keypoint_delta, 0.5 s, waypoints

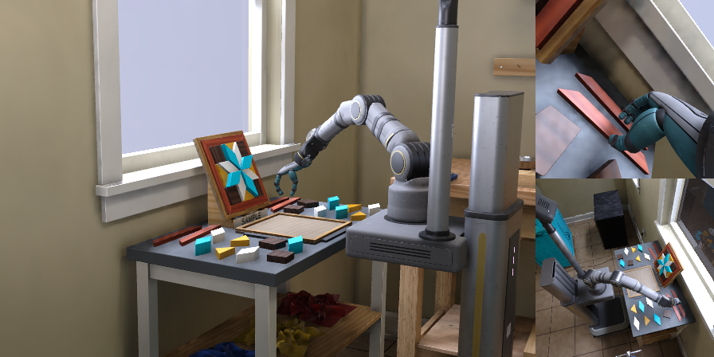R 68 477 2453, 0 100 0, -90 0 43, 29, tips 13 19 104, 18 60 105, 4 61 105. Base. Camera 527, 0 17 99, 100 -1 0

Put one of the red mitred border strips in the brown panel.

R493513503504500500496499504t500498500i500503500m500502500
